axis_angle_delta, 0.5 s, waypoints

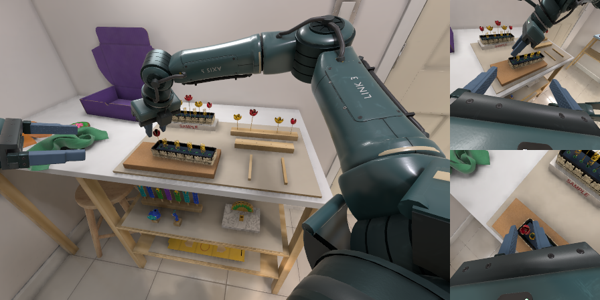R 596 -150 912, 49 7 -87, 16 -99 0, 33. L 538 28 972, 7 -92 -38, -100 -7 0, 110. Base. Head -35 37. Camera 100 -50 1184, 65 -46 -60, -58 -82 0

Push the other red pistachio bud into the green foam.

right position: -2.8 -7.4 3.8; rotation: -0.02 0.11 -0.99 5.4
left position: 0.0 0.0 0.0
base: 0.0 0.0 0.0
